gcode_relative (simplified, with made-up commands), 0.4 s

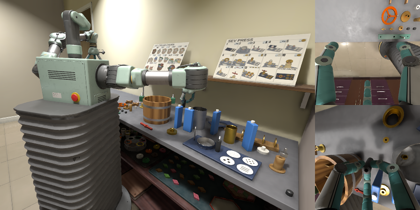R 380 -534 967, 40 18 -90, -77 -46 -44, 17, tips 0 -15 145, 13 8 146, -16 9 146. L 559 291 1163, 0 0 -100, 0 -100 0, 142, tips 0 82 147, 71 -41 147, -71 -41 147. Base. Camera -600 -573 1213, 93 22 -28, 24 -97 4

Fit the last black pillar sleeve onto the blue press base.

T1 G91 G1 X-79.7 Y-14.6 Z45.0 A-0.3 B-0.5 C7.2 S1.1
T1 M100 (thumb) 0.0 3.3 -0.8
T1 M100 (index) -3.6 -1.3 -1.8
T1 M100 (middle) 5.0 -1.9 -3.0
